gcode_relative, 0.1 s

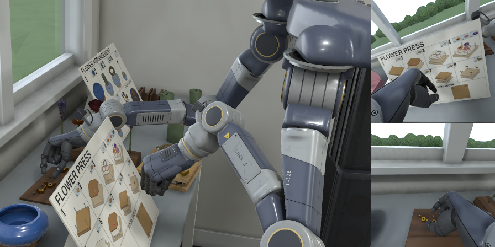R 661 -148 64, 28 48 -83, 86 -51 0, 11, tips 15 28 124, 15 66 126, 6 43 74, -10 40 66, -21 39 59. L 360 114 176, 4 -25 -97, -98 -17 0, 0, tips 14 -38 125, 16 -55 126, 6 -43 74, -10 -40 66, -22 -39 60. Base. Camera 355 1092 730, -4 -93 -37, -100 1 9

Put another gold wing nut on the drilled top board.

T1 G91 G1 X0.0 Y0.3 Z-0.3 A0.1 B0.1 C-0.1 S10.8
